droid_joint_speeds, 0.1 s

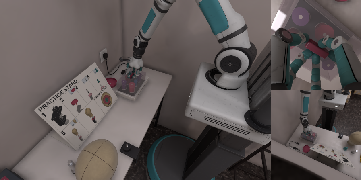R joints 15 39 114 21 20 73, 555 -104 140, 16 8 -98, -30 -95 -13, 39, tips 0 -34 146, 19 -5 147, 20 28 146, -8 12 146, -13 -4 146. Torso joints 836. Base. Camera 204 607 772, 30 -65 -70, -90 -44 3

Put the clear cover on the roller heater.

[0.02, -0.14, -0.03, -0.14, 0.16, 0.14, 0.65, 0.000, -0.035, 0.001, 0.082, -0.031, -0.012, 0.031, 0.043, -0.002, -0.051, 0.062, -0.004, -0.074, -0.024, -0.002, 0.000, 0.000, 0.000, 0.00]
